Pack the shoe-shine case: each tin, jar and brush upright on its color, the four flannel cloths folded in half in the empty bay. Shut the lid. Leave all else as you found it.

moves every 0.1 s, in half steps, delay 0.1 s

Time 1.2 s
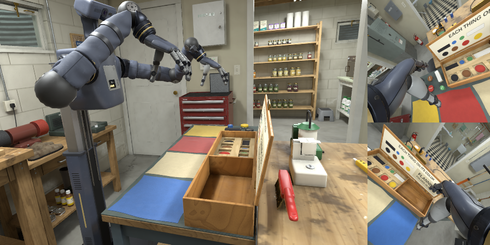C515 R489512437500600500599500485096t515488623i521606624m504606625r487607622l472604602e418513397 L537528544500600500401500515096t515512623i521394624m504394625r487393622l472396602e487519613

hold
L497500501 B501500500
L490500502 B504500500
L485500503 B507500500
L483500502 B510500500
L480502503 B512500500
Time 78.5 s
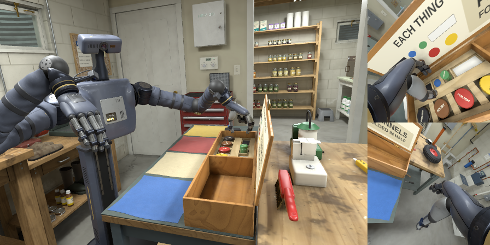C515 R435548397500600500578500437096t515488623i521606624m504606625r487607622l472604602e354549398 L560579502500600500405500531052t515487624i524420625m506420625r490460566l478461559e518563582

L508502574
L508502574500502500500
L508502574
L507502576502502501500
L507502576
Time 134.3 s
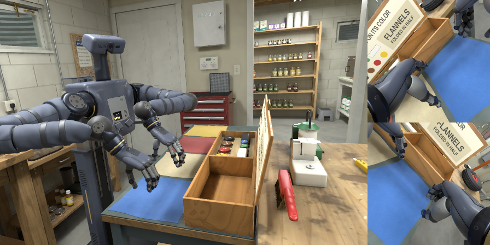C515 R462592413500600500600500491038t515521624i521573625m504573625r488574622l473576609e360543396 L477592457500600500416500555096t515512623i521394624m504394626r488393621l472396602e504549537

hold
R500500500
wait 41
R500502500 L500502500t500488501i500511501m500507499r500508500l500505503
R500504500 L500504500t500483501i500515501m500512499r500512500l501509505
R499508502 L500508500t500485501i500514501m500511500r500512500l501509504
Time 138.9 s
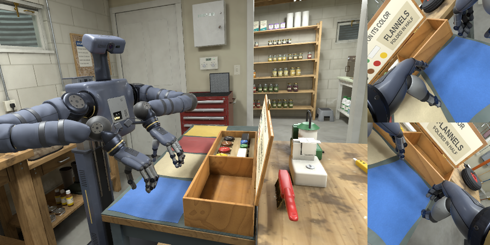C515 R461592413500600500600500490038t515521624i521573625m504573625r488574622l473576609e359542396 L477593456501600500417501556092t515506624i521401625m504398625r488397622l472398604e503549536

R499512502 L500512500t500487500i500512500m500513500r500512500l501509504
R500516500 L499516502t500486500i500512500m500513500r500512500l500507503
R500518500 L499516502t500487500i500511500m500512500r500512500l500513502
R499518502 L500516500t500490500i500511500m500512500r500512500l500514501
R499518502499500497500 L500518500t500498500i500505500m500511500r500511500l500511500
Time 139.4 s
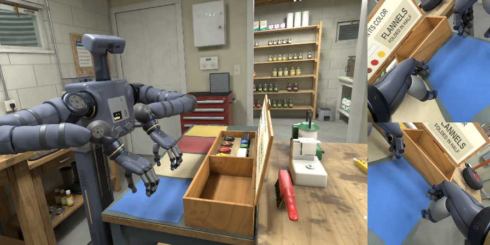C515 R461596413500600500600500490038t515521624i521573625m504573625r488574622l473576609e359543396 L476596456501600500417501556053t515485624i521419625m504416625r488415622l473412610e503551536

R500518500 L500518500499500497500t500498500i500505500m500505500r500505500l500503499
R500516500 L500518500t500498500m500504500r500504500l500503500
R500518500 L500518500t500497500i500504500m500499500
R500518500 L500518500t500499500i500501500m500501500
R500518500 L502516501t500496500i500502500m500502500
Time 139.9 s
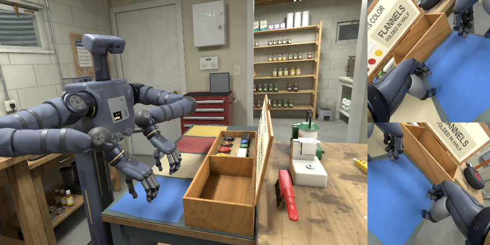C515 R461601413501600500600499490038t515521624i521573625m504573625r488574622l473576609e359544396 L477602456502600499417502556038t515480624i521428626m504426625r488426622l473424609e502554537

R499518502 L501516503t500499500i500499500m500501500
R499518502 L499518502t500501500
R500518500498500499500 L500518500t500502500
R500518500 L500518500t500501500
R500516500 L500516500
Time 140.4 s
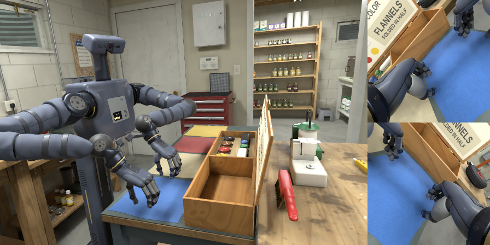C515 R461606413501600499600499490038t515521624i521573625m504573625r488574622l473576609e359545396 L477606456502600499417502556038t515480624i521427626m504427625r488426622l473425609e502557537

R499514502501502498500 L500514500e500500500
R499512502 L500512500
R499510502 L499510502499500497500
R500506500 L499506502
L500502500500500500500
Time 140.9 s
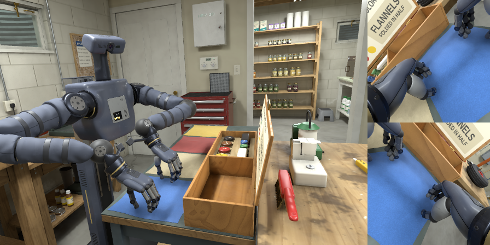C515 R461610413502600499599498490038t515521624i521573625m504573625r488574622l473576609e359546396 L477610456503600499417503556038t515480624i521427626m504426625r488426622l473425609e502558537

hold
hold
R500502500
L500502500
R500504500 L500506500
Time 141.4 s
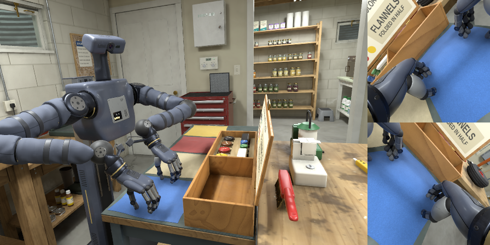C515 R461610413502600499599498490038t515521624i521573625m504573625r488574622l473576609e360546396 L477610456502600499417503555038t515480624i521427626m504426625r488426622l473425609e502558537

R500506500 L500506500
R500508500 L500506500
R500506500 L500506500
R500508500 L500508500
L502508501
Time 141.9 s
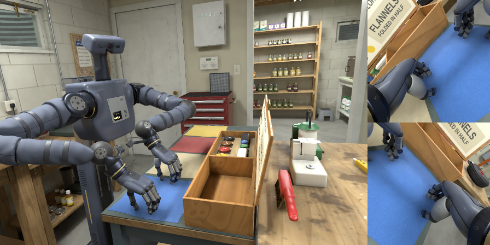C515 R461611413502600499599498490038t515521624i521573625m504573625r488574622l473576609e360547396 L477611456502600499417503556038t514479624i521427626m504426625r488426622l473425609e501559537

Rt500499501 L502508501
hold
Rt501499501
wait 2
R500508500499500502500 L503508499502500501500t501501501
R501508498502498505500 L503508499503500504500
R501506498502498505500t501498500 L503506499502500505500t501502501
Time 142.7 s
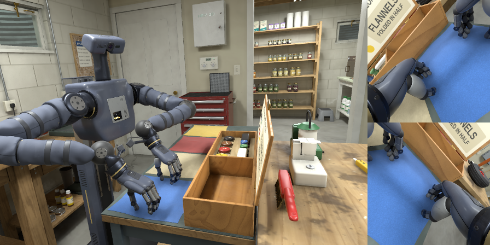C515 R461611413500600500600500490037t514521625i521573625m504573625r488574622l473576609e361548396 L477611456501600500417501556037t515479625i521427625m504426625r488426622l473425609e501559537

hold
R500506500t501498500
R498508499t501498500 Lt501501500
Li501498500
Lm499500501
hold
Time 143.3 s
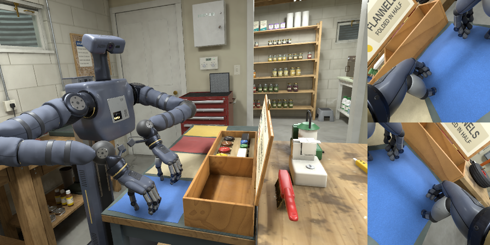C515 R461611413500600500600500491038t515520624i521573625m504573625r488574622l473576609e361548396 L477611456499600500417500556038t515480625i522426625m504427625r488426622l473425609e502559537

hold
Rt500504500i500496500m500496500r500495500l500495500 Lt501494500i500504500m500505500r500505500l500504500
hold
R500510500m500496500r500495500l500495500 Li499505500m500505500r500505500l500504500
Rt500505500i500495500m500495500r500495500l500495500 Lt500493499i500505500m500500499r500505500l500505500
R498510499t500501500i500495500m500495500r500495500l500495500 Lt500494499i500504500r500505500l500505500
Ri500494500m500495500r500495500l500495500 Lt500494500i500505500r500505500l500505500
